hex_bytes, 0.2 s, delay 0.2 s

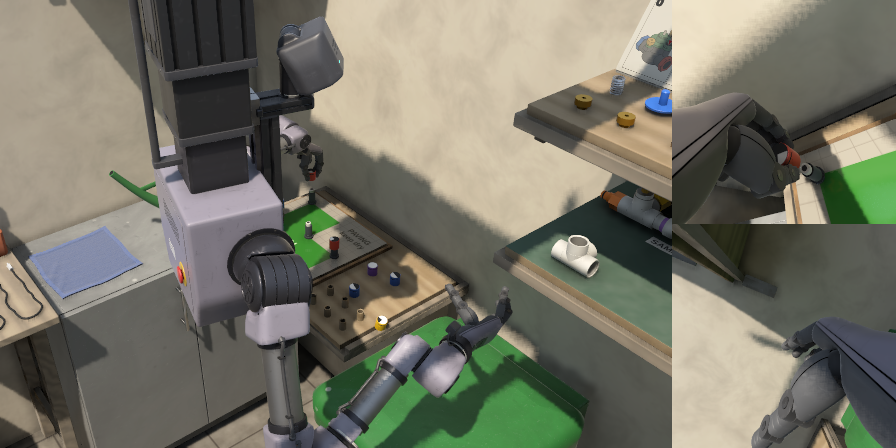R 293 1014 1225, -3 -21 98, 98 19 7, 96, tips 15 -12 123, 26 105 124, 5 106 125, -16 106 122, -40 102 103. L -74 1243 2077, 0 100 0, -65 0 -76, 20, tips 15 -29 124, 22 -63 125, 5 -64 125, -12 -43 56, -28 -40 51. Base. Camera 1385, 0 57 82, 100 0 0

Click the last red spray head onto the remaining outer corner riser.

80080080080080080000080080080080080080080080080080080080080080080080E7F88CD800800800F38800800800800800800800800800800800800800800800800800800
